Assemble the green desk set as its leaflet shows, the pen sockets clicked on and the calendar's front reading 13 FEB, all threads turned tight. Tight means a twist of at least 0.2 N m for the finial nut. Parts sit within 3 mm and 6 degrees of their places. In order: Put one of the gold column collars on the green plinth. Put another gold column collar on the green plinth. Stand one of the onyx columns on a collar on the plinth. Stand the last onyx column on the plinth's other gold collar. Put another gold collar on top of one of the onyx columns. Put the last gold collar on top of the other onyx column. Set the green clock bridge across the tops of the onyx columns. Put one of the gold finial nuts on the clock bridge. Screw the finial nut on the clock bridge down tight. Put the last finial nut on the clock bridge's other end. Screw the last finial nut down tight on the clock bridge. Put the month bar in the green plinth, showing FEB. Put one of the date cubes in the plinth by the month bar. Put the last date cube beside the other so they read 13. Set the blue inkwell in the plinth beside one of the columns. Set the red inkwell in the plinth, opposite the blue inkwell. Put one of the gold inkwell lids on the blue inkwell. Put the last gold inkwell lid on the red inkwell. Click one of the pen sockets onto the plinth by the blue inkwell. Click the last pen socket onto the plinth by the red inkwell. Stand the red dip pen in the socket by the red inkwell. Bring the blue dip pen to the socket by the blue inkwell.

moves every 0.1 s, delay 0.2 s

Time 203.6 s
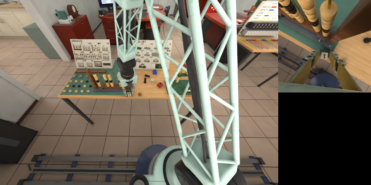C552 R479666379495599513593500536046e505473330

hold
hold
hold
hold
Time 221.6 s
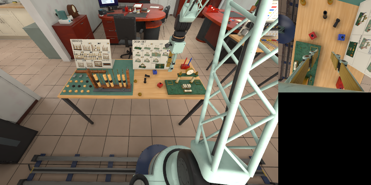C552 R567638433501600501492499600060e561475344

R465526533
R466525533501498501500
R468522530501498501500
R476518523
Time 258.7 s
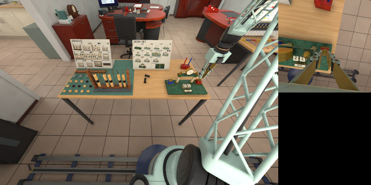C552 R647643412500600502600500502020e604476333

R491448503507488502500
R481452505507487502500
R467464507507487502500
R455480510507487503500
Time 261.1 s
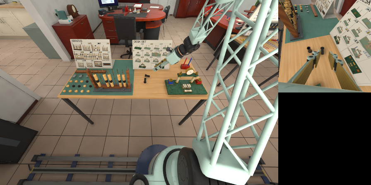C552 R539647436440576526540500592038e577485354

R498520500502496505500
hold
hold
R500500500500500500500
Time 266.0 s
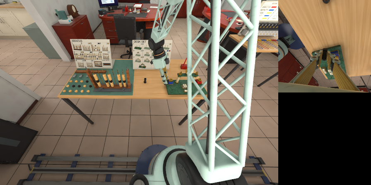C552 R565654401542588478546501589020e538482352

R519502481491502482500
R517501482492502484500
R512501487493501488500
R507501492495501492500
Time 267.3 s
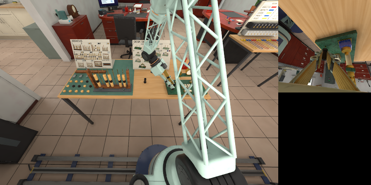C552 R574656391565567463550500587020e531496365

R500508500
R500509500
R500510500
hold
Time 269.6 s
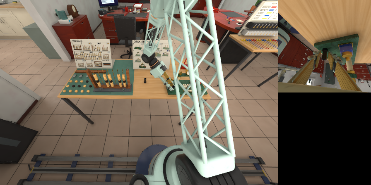C552 R574660391565567463549500587034e530499367

R483483510
R484485508500502501500
R486486507502504504500
R483489508505506508500
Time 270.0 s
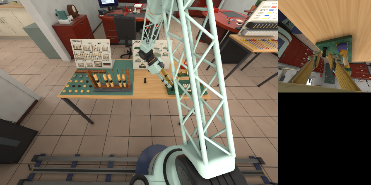C552 R567653395564567463550500587034e527496364

R475491512507508512500
R468496516509510514504
R465498517510511514500
R464500517511511514500
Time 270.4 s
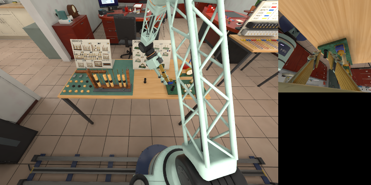C552 R557649400550579464559500581034e530489358

R463501518511511515500
R464502518512511515500
R464502518513511514500
R463502518514511514500
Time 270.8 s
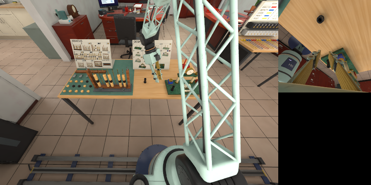C552 R543649406532590470569499572038e531486355

R463502518515511514500
R465502517515511513500
R466501516514510512500
R472501513512508510500
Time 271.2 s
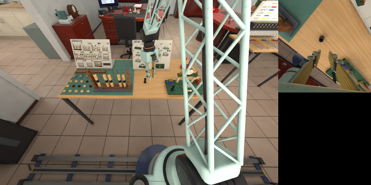C552 R528650414513598485580499560038e533480349

R481501510509506507500
R489499505506504505500
hold
hold
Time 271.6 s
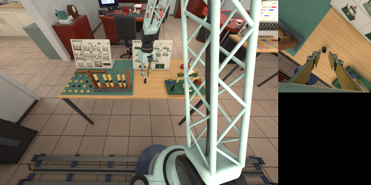C552 R517650419502600499586499551038e532476344

R500501500
hold
hold
hold
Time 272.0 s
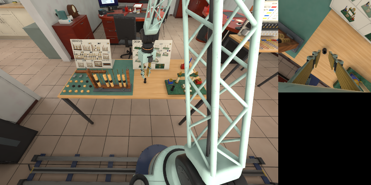C552 R517650419500600500586500550038e533476344

R499501500
hold
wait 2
R500510500
R501520500
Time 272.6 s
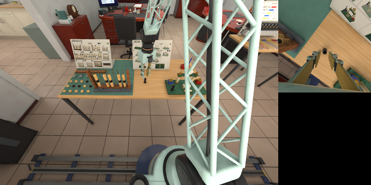C552 R517651419500600500586500550038e532476344

R500528500
R500526500
R500521500
R500513500
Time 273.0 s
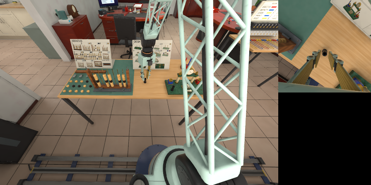C552 R517661419500600500586500550038e531481350

R500505500
hold
hold
R500500500500500500473
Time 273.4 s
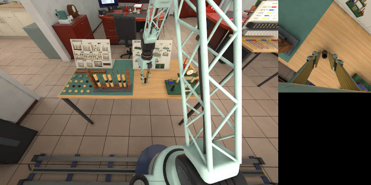C552 R517664419500600500586500550038e531483352

R500500500
hold
hold
hold
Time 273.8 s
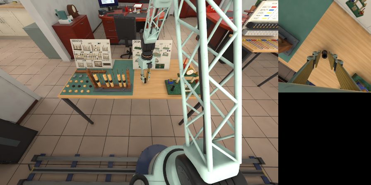C552 R517664419500600500586500550032e531483352

hold
hold
hold
R500489500
R503477499
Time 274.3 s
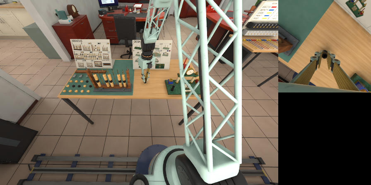C552 R517664419500600500586500550020e531483352

R514465496
R526462494
R539465491
R547472490
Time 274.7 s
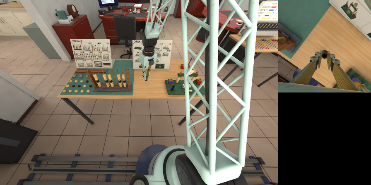C552 R521654418500600501586500550020e533478346

R553479488
R554482487
R555484488
R554484488
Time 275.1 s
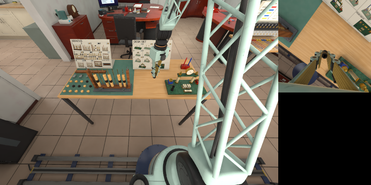C552 R543641413498600501586501551020e549467334

R555484487
R555485487
R554485488
R554485488
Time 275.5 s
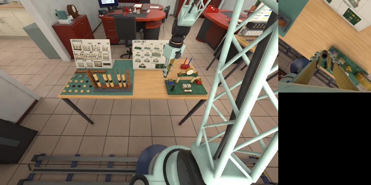C552 R564635408498600501586501551020e558464329

R555484487
R555485487
R554484487
R554485488
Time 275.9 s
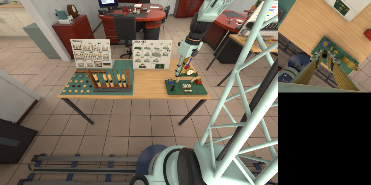C552 R587628403498600501586501551020e569460321

R555485488
R555485488
R555484487
R555486488
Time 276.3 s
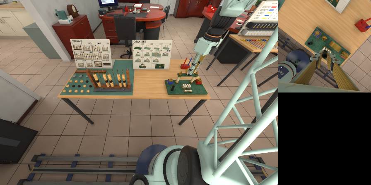C552 R609621398498600501586501551020e579458315

R555491488
R555501488
R548517489
R538534491
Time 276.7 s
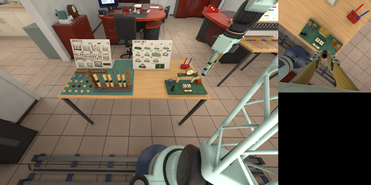C552 R632616392498600501586501550020e588458310

R524548495
R513554498
R505555500
R501552499
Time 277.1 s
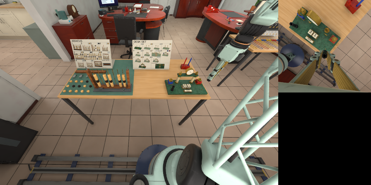C552 R646631389498600499586502550020e600464316

R499540500
R499527500
R500513500
hold
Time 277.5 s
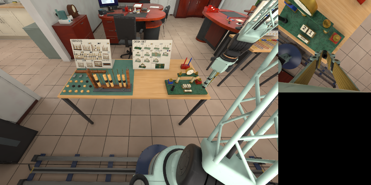C552 R647650389500600499586501550020e607473326

hold
hold
R500505500
R500509500
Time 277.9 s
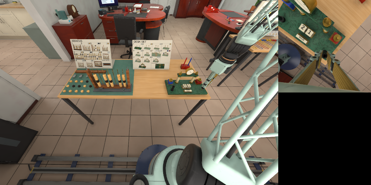C552 R647652389500600500586500550020e608474328

R500511500
R500509500
R500509500
R500509500
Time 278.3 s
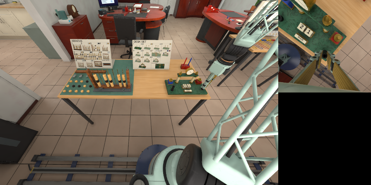C552 R647656389500600500586500550020e609476330

R500509500
R500511500
hold
R500506500
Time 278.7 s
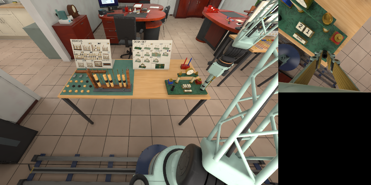C552 R647658389500600500586500550020e610477331

hold
hold
R500503500
R500501500
R500500500
R500499500
hold
hold
R500499500500500500514
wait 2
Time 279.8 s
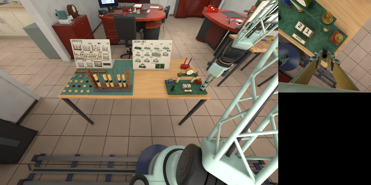C552 R647659389500600500586500550020e610478332

hold
hold
hold
R500494500
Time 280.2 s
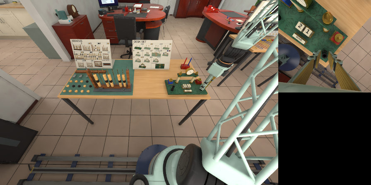C552 R647659389500600500586500550034e610478331

R500482500
R500467500500499500500
R499456501
R498449506500498500500
R497448514499497501500
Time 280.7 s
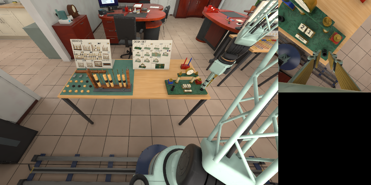C552 R647649389500600500586500551034e605471324

R495455527499496501500
R493467540499496501500
R490480549499496500493
R490493554499496500500
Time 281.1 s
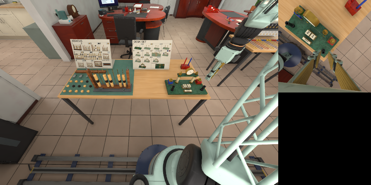C552 R646630395500600501584499554034e600466320

R489501556500496501500
R489505556501495501500
R489506556502495500500
R488506556502496500500
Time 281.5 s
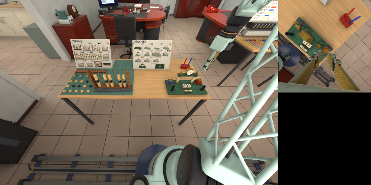C552 R641624419500600498580501560027e598475335

R489507556502496500500
R489507557502496500500
R489507557502496500500
R489507556502496500500
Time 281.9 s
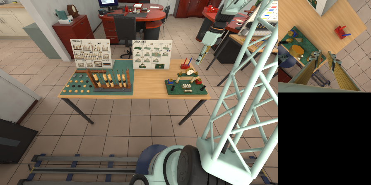C552 R637626440500600498577501564027e597484346

R489507555502496500500
R489507553503496500500
R491506545503497500500
R494504532503498500500
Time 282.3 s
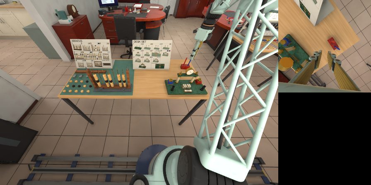C552 R633628463500600497573502568027e596499362

R496504519
R499502508502499500500
R500502502
hold
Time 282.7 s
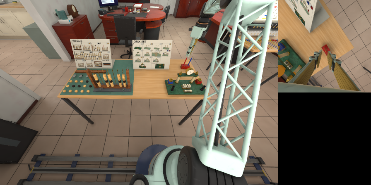C552 R630629477500600498571501571027e595510371

hold
R501508501
R502516502
R502523502
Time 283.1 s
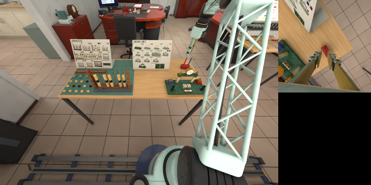C552 R630630478500600500570500571027e595510371

R501525501
R501524500
R500523500
R500516500
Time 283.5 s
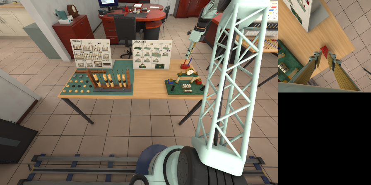C552 R630638479499600499570501571027e596514373

R500510500
R500504500
hold
hold
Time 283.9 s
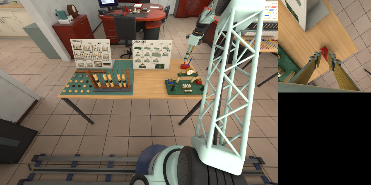C552 R630646479499600499570501571027e597516375

R500499500500500500473
R500500500
hold
hold
hold
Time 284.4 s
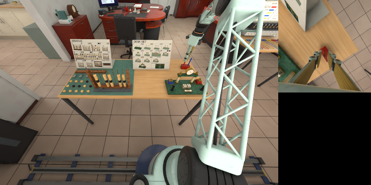C552 R630646479500600500570501571024e597516375

hold
hold
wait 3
R501499500
hold
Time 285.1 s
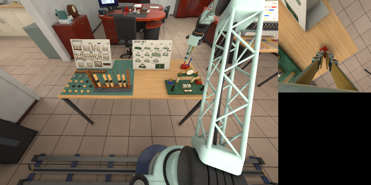C552 R630646479499600500570501571009e597516375

hold
hold
R500489500
R500478500
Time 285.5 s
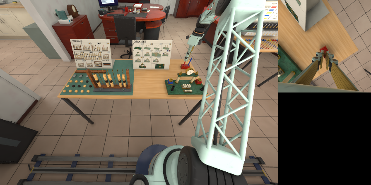C552 R631646479499600500570501571009e597516375

R499466499
R500464498
R502463489
R505466478
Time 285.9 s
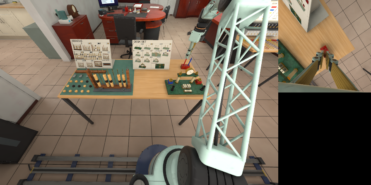C552 R630636478500600500570500571009e596513373

R507476463
R509486452
R510493446499500500500
R510497445
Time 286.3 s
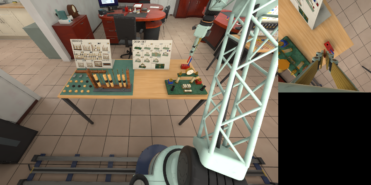C552 R633623467500600501570499571009e596500363

R510500446
R510501446
R511501445
R510501445
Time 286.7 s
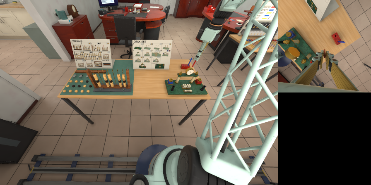C552 R637623444500600502570498571009e596484347

R510502446
R510501446
R511501446
R511501446
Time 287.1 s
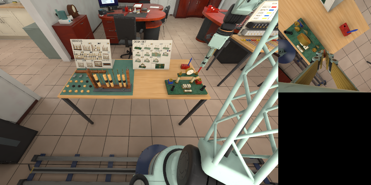C552 R641623420500600502570499571009e597473333

R510502449
R509501452
R507501464
R505500477
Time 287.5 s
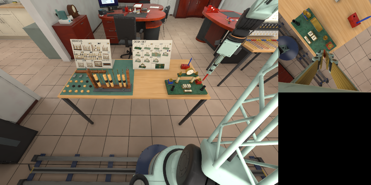C552 R645624398500600502570499571009e598465319

R503501489
hold
hold
hold
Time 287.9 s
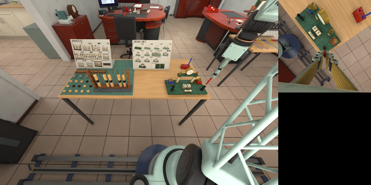C552 R647624388500600501570500571009e599462313

R500499501
hold
hold
hold
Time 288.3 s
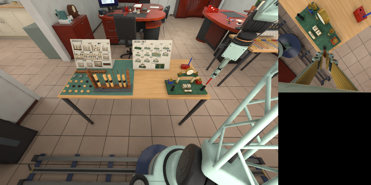C552 R647624389500600500570500571009e599462314

hold
R500504501502500501500
R500509501503500503500
R500511501
R500509500
R499509500
